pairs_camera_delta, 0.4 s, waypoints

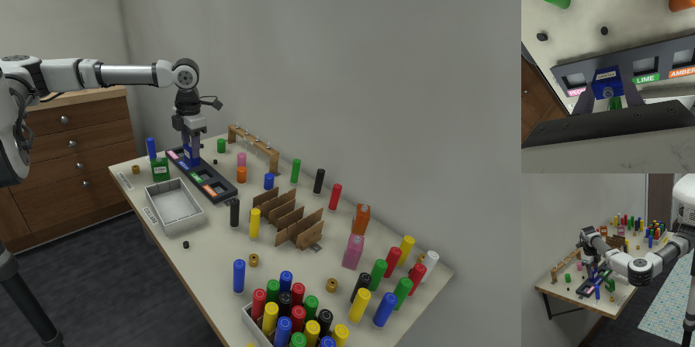R -207 -71 882, -7 82 56, 63 47 -61, 46. Base. Camera 521, 7 -82 -56

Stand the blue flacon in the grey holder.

position x=-1 y=+11 z=+7 grip=-10 | base forward=+0 left=+0 turn_left=+0.0
